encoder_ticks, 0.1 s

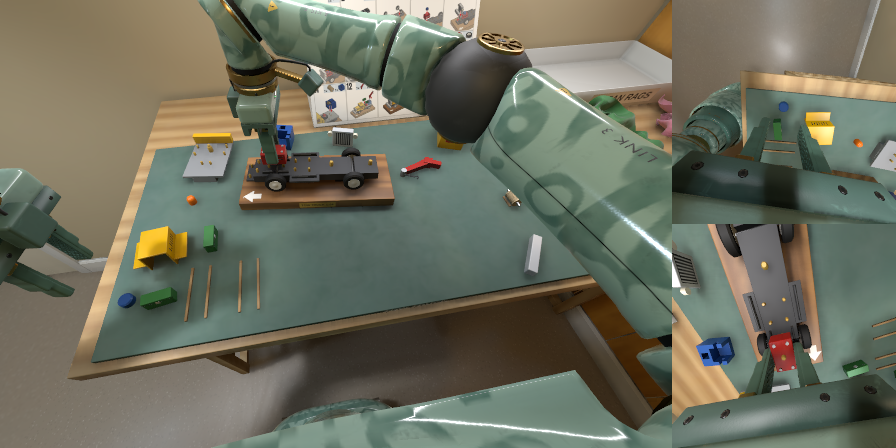R joints 100 -4 -84 52 -133 116 115, 577 33 103, 0 0 -100, -99 13 0, 27. L joints 120 72 -102 134 134 -110 0, 368 289 125, 0 0 -100, 99 -13 0, 40. Torso joints 272. Base. Head -10 55. Camera 165 -12 436, 57 -10 -82, -17 -98 0
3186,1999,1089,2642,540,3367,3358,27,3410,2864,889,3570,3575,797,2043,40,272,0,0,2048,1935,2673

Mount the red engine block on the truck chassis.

3179,2000,1089,2645,538,3361,3363,0,3410,2864,889,3570,3575,797,2043,40,272,0,0,2048,1935,2673
